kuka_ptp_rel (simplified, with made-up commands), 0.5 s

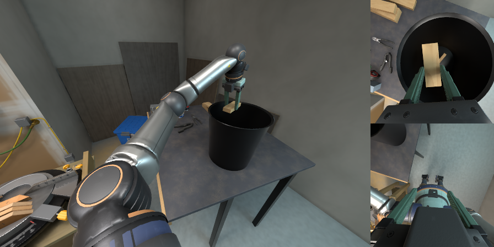R joints 158 -2 -105 54 -24 115 -116, 284 18 517, 0 0 -100, 0 -100 0, 80. L joints 99 46 -63 59 -111 107 21, 571 420 312, 28 8 -96, 23 -97 -2, 39. Torso joints 389. Camera 88 75 552, 46 72 -53, 84 -54 0

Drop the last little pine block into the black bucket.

R: PTP_REL {A1 0.01, A2 0.05, A3 0.01, A4 0.07, A5 0.00, A6 -0.02, A7 0.01}
L: PTP_REL {A1 -10.64, A2 1.60, A3 -0.89, A4 9.30, A5 0.25, A6 -8.04, A7 7.62}
L: GRIP(0.0)
